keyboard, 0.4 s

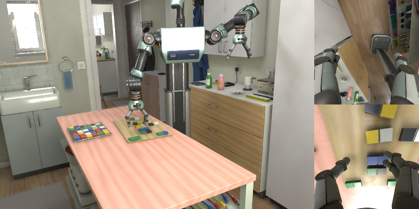R -139 513 1486, 0 100 1, 93 0 38, 79, tips 0 -49 146, 12 48 146, -12 47 147. L 526 172 1744, 0 100 0, -99 0 -13, 126, tips 0 75 145, 12 -74 147, -12 -74 147. Base. Camera 564, -1 26 97, 100 4 0

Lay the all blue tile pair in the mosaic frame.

R> d31 f6 s5 e1 L> d1
